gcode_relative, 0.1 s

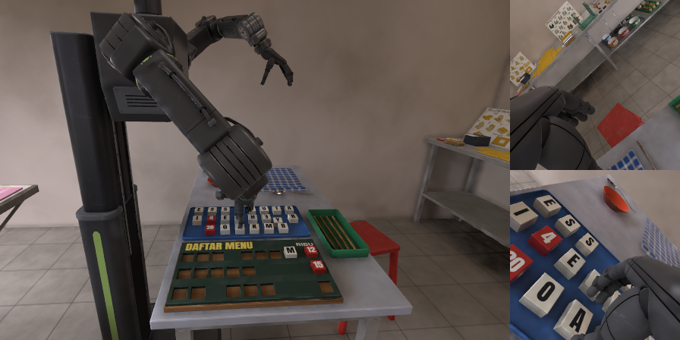R 290 -28 46, 0 0 -100, -2 100 0, 42, tips 12 12 105, 20 67 106, 5 67 106, -8 34 55, -18 33 49. L 429 202 470, 0 0 -100, -100 0 0, 81, tips 13 10 103, 18 -89 104, 3 -90 105, -11 -90 102, -24 -88 86. Base. Camera 241 -796 482, 11 94 -32, 99 -11 3

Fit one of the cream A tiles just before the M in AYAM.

T1 G91 G1 X-0.7 Y-0.2 Z-6.1 A0.1 B0.2 C-0.2 S42.1
